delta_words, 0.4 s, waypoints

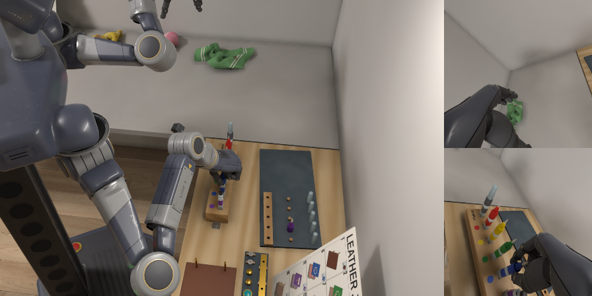R 5 925 774, 0 100 0, 84 0 54, 2, tips 10 34 124, 24 57 126, 6 45 70, -10 42 61, -21 41 56. L -125 660 1224, 0 100 0, -91 0 -40, 96, tips 15 12 123, 21 -106 124, 4 -106 125, -13 -107 122, -28 -104 102. Base. Camera 1041, 0 72 69, 100 0 0

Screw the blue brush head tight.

R right 0 close 2t510512495i495489495m500500500l500500499 B500500500
